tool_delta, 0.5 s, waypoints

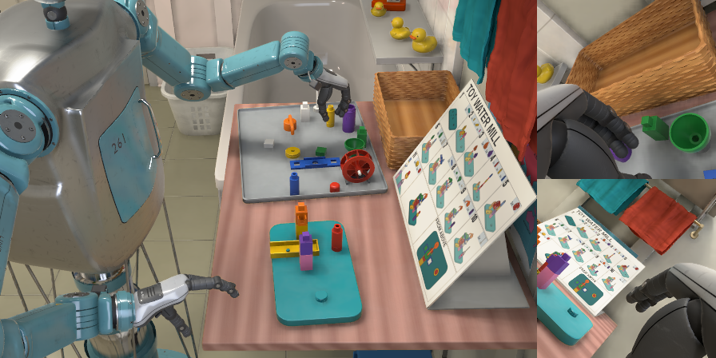R -138 831 755, 64 74 19, 71 -67 21, 96, tips 15 -12 123, 21 106 124, 4 106 125. L 132 808 1375, 0 100 0, -84 0 -54, 28, tips 15 -25 124, 21 -68 126, 5 -68 126. Base. Camera 930, -2 59 81, 100 4 0

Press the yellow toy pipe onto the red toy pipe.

R500500500t500500500i500500500m500500500 L390422523500500489499t500500500i500500500m500500500 B500500500
